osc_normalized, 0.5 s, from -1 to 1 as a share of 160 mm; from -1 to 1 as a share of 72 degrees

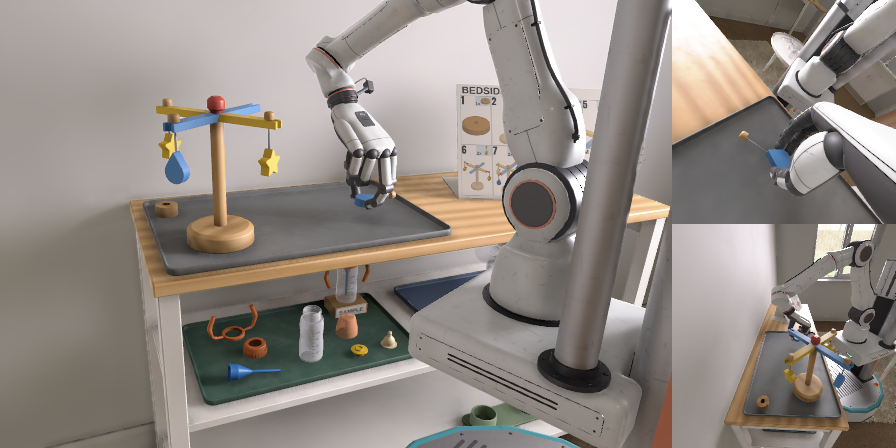R 504 -61 57, 9 1 -100, -99 8 -8, 31, tips 22 39 176, 33 90 178, 8 92 177, -14 60 80, -31 59 73. Camera -208 819 431, 62 -69 -36, -73 -68 4

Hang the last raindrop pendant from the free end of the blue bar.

[0.134, 0.137, 0.111, 0.021, -0.189, 0.189, 0.77, 0.000, 0.030, -0.007, -0.003, -0.013, -0.006, 0.001, -0.011, -0.002, 0.000, 0.000, 0.000, 0.000, 0.000, 0.000]
